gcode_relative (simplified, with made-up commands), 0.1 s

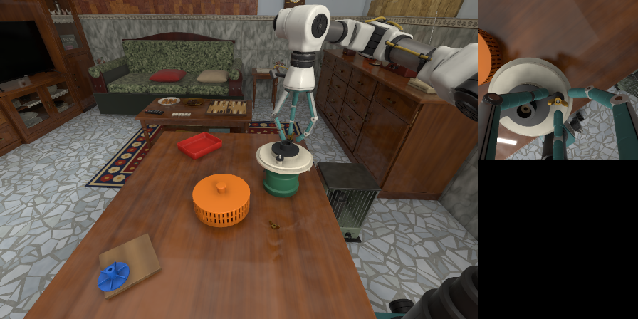R 421 -356 158, 0 0 -100, -92 -38 0, 36, tips 0 -25 200, 21 12 200, -21 12 199. Base. Camera 549 248 470, 4 -83 -56, -100 -5 0

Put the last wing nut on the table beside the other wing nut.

G91 G1 X-0.2 Y0.3 Z-0.3 A0.0 B0.0 C0.0 S36.4
